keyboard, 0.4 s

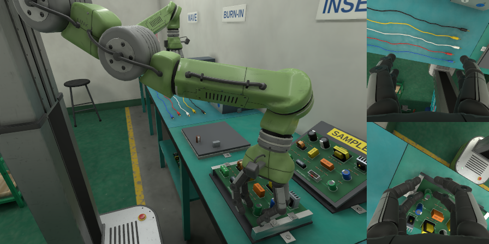R 144 369 307, -17 97 -18, -74 0 67, 25, tips 19 -21 147, 18 20 147, -18 18 147, -18 -18 147. L -52 210 1073, -1 100 0, 46 0 -89, 126, tips 18 74 147, 18 -74 147, -18 -74 147, -18 74 147. Base. Camera 1227, -1 44 90, 100 3 0

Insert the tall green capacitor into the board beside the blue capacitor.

R> r2 x3 thumb 0 1 0 index 0 -2 0
